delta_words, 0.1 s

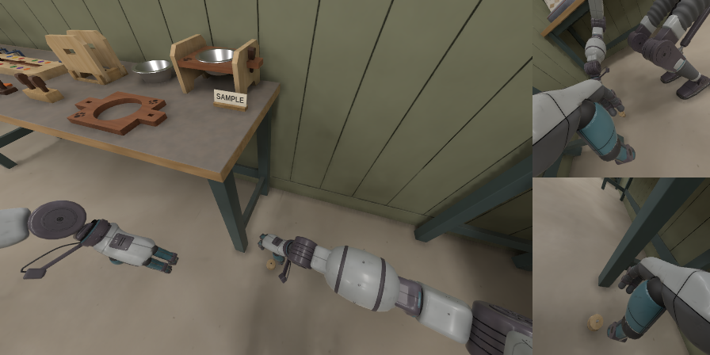R 26 834 253, 0 100 -1, -71 0 70, 79, tips 21 8 153, 33 108 154, 9 108 154. L -344 581 146, -1 100 -1, -100 -1 8, 79, tips 21 -8 154, 33 -107 155, 9 -108 155. Base. Head 5 50. Camera 1077, 0 77 64, 100 0 0

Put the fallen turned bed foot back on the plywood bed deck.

R down 4 close 1t500500500i500499500m500500500 L down 1 open 1t500500500i500500500m500500500 B500500500 E500500
